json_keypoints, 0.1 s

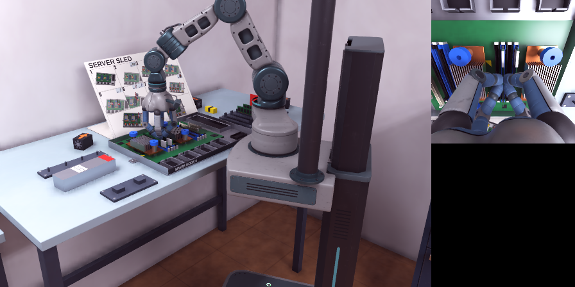R 466 -54 47, 0 -1 -100, 94 34 0, 3, tips 0 -11 155, 11 0 156, 0 11 156, -11 0 155. Base. Camera -149 1160 584, 30 -87 -39, -95 -32 0
{"arm": {"points": [465.0, -52.9, 166.7, 454.8, -57.8, 46.6, 476.3, -50.0, 46.7], "thumb": [0.0, -11.1, 154.8], "index": [10.7, 0.0, 155.6], "middle": [0.0, 10.7, 155.8], "ring": [-11.1, 0.0, 155.4]}, "base": [0.0, 0.0, 0.000]}

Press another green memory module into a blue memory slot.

{"arm": {"points": [466.3, -52.5, 164.6, 456.0, -57.4, 44.7, 474.8, -50.6, 44.5], "thumb": [0.0, 9.9, 139.8], "index": [-23.3, 0.0, 128.6], "middle": [0.0, -23.3, 128.8], "ring": [21.9, 0.0, 129.4]}, "base": [0.1, 0.0, 0.000]}
